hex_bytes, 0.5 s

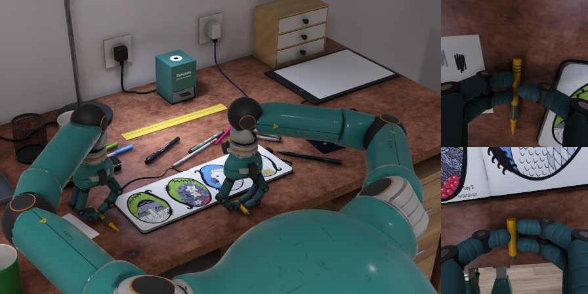R 62 970 1315, 0 100 0, 85 0 53, 5, tips 0 -13 130, 12 10 130, -12 9 130. L -250 966 1275, 0 100 1, 76 -1 65, 3, tips 0 11 130, 12 -8 131, -12 -8 131. Camera 974, 1 53 85, 100 -2 0

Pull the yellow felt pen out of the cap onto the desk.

801801812800800800FFF800800800800800800800800800802802815800800800FFF800800800800800800800800800
